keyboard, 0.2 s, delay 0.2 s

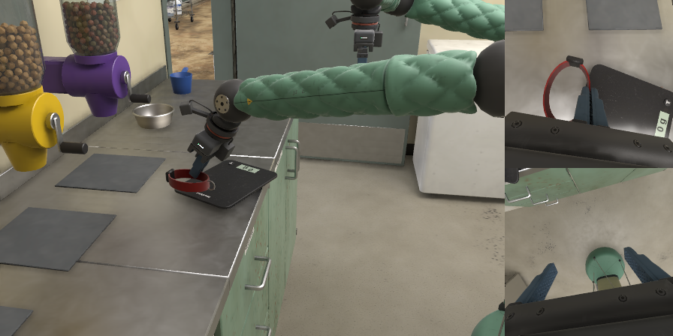R 275 332 1276, 0 100 0, 19 0 98, 110. L -135 480 1027, -46 86 24, 47 0 88, 1. Camera 564, -1 42 91, 100 2 0

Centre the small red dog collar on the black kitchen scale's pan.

L> d23 f5 w34 x1
